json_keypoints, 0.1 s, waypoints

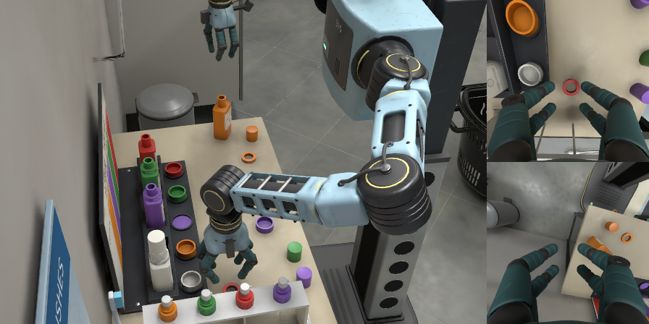R 336 -293 1000, 0 0 -100, -32 95 0, 28, tips 19 -22 131, 19 22 131, -19 22 131, -19 -22 131. L 394 334 869, 0 0 -100, -100 -7 0, 36, tips 19 26 131, 19 -26 131, -19 -26 131, -19 26 131. Base. Camera 460 1059 1789, -10 -75 -66, -99 13 0
{"right": {"points": [335.4, -292.7, 1120.2, 343.2, -315.3, 1000.3, 328.2, -270.2, 1000.2], "thumb": [18.6, -21.8, 131.4], "index": [18.6, 21.9, 131.4], "middle": [-18.6, 22.0, 131.3], "ring": [-18.6, -21.9, 131.1]}, "left": {"points": [393.6, 334.4, 988.9, 365.8, 331.8, 868.9, 421.8, 336.0, 868.9], "thumb": [19.0, 26.1, 131.1], "index": [18.6, -26.3, 131.1], "middle": [-18.6, -26.3, 131.0], "ring": [-18.6, 26.2, 131.4]}, "base": [0.0, 0.0, 0.000]}

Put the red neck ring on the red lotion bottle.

{"right": {"points": [335.7, -293.7, 1119.9, 343.4, -315.6, 999.8, 328.8, -271.3, 999.9], "thumb": [18.6, -21.2, 130.4], "index": [18.6, 21.5, 131.6], "middle": [-18.6, 22.4, 131.3], "ring": [-18.6, -22.5, 131.5]}, "left": {"points": [385.5, 344.4, 955.4, 357.9, 342.7, 835.3, 413.3, 346.5, 835.4], "thumb": [19.0, 26.3, 131.2], "index": [18.6, -26.0, 131.2], "middle": [-18.6, -26.0, 131.3], "ring": [-18.6, 26.5, 131.5]}, "base": [-0.1, -0.4, 0.000]}
